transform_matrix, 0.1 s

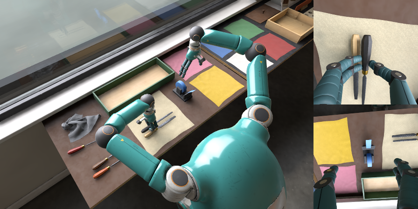R 543 -274 250, 0 0 -100, 0 100 0, 126, tips 0 -75 146, 12 74 147, -12 74 147. L 492 72 37, -1 -1 -100, 100 3 -1, 13, tips 0 15 143, 12 -16 146, -12 -15 146. Base. Camera -69 425 1119, 49 -35 -80, -61 -79 -2
right matrix: -1.000 0.000 0.001 0.543 0.000 1.000 0.000 -0.274 -0.001 0.000 -1.000 0.250; gripper: 0.126; thumb: 0.000 -0.075 0.146; index: 0.012 0.074 0.147; middle: -0.012 0.074 0.147
left matrix: -0.032 0.999 -0.011 0.492 0.999 0.032 -0.008 0.072 -0.008 -0.011 -1.000 0.037; gripper: 0.013; thumb: 0.000 0.015 0.143; index: 0.012 -0.016 0.146; middle: -0.012 -0.015 0.146
base: 0.000 0.000 0.000

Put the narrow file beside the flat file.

left matrix: -0.032 0.999 -0.011 0.492 0.999 0.032 -0.008 0.072 -0.008 -0.011 -1.000 0.035; gripper: 0.000; thumb: 0.000 -0.003 0.135; index: 0.012 0.000 0.139; middle: -0.012 -0.001 0.140
